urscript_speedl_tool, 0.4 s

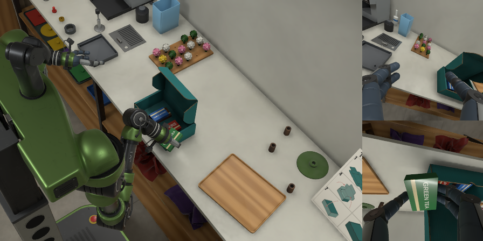R 38 1553 1011, 33 87 37, -79 4 61, 51, tips 0 -34 145, 12 34 146, -12 34 147. L -290 1453 1336, 75 46 47, 65 -35 -68, 92, tips 0 55 145, 12 -54 147, -12 -54 146. Base. Camera 1679, 4 81 58, 100 -5 0

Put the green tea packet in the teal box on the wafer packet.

speedl(in_tool([-0.052, 0.159, 0.032, -0.14, -0.08, 0.01]), a=5) # right
rq_move(182) # right
set_thumb([0.000, 0.000, 0.000]) # right
set_index([0.000, 0.000, 0.000]) # right
set_middle([0.000, 0.000, 0.000]) # right
speedl(in_tool([0.000, -0.001, 0.002, 0.00, 0.00, 0.00]), a=5) # left
rq_move(68) # left
set_thumb([0.000, 0.000, 0.000]) # left
set_index([0.000, 0.000, 0.000]) # left
set_middle([0.000, 0.000, 0.000]) # left
set_base([0.000, 0.000, 0.000])
